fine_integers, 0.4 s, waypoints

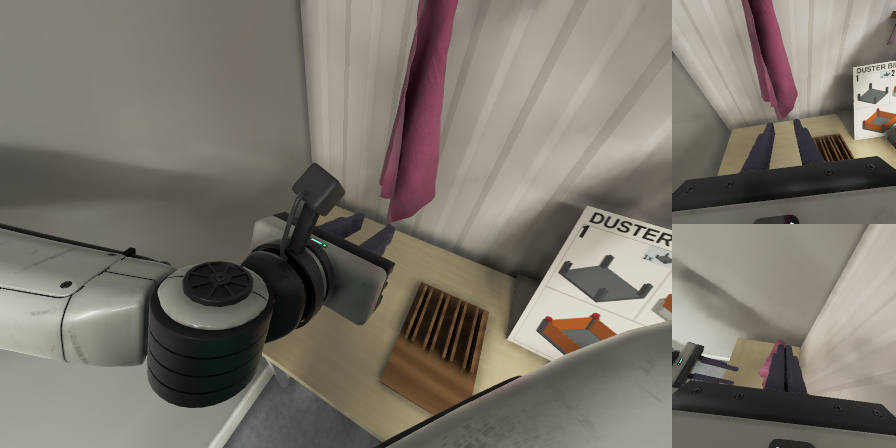R 469 -296 557, 56 43 -71, 61 -79 0, 2. L 367 -173 304, 52 -71 -47, -81 -59 0, 36. Base. Head -22 46. Camera 145 -30 583, 64 -26 -72, -37 -93 0
46919,-29607,55698,-25524,-8654,-10608,174,36664,-17289,30433,20996,-10671,12518,3591,0,0,0,-3830,8024

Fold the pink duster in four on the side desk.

46913,-29604,55705,-25597,-8596,-10544,0,36643,-17194,30372,21054,-10692,12499,3591,-1,-2,-2,-3858,8024
